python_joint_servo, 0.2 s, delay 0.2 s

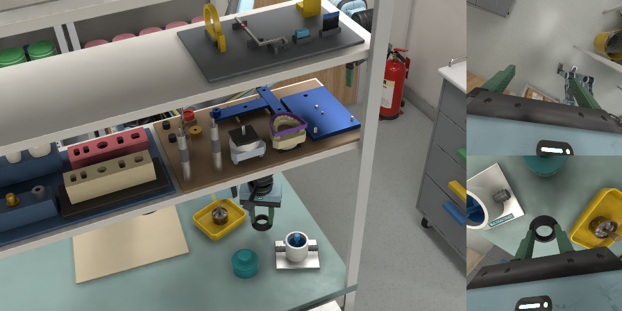R joints 131 39 -90 98 -81 96 -67, 525 -192 67, 0 0 -100, -81 -59 0, 40. L joints 36 109 14 110 115 -100 24, 377 466 164, 0 0 -100, 0 -100 0, 110. Torso joints 355. Base. Camera 1254 -899 1161, -58 50 -64, 69 72 -7
right.servo_j([2.295, 0.682, -1.563, 1.711, -1.409, 1.680, -1.165])
right.gripper.move(0.040)
left.servo_j([0.627, 1.910, 0.238, 1.925, 2.009, -1.748, 0.419])
left.gripper.move(0.110)
torso.move(0.355)
base.move(0.000, 0.000, 0.000)

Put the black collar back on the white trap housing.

right.servo_j([2.373, 0.549, -1.539, 1.396, -1.368, 1.780, -1.331])
right.gripper.move(0.030)
left.servo_j([0.630, 1.912, 0.241, 1.921, 2.013, -1.751, 0.417])
torso.move(0.353)
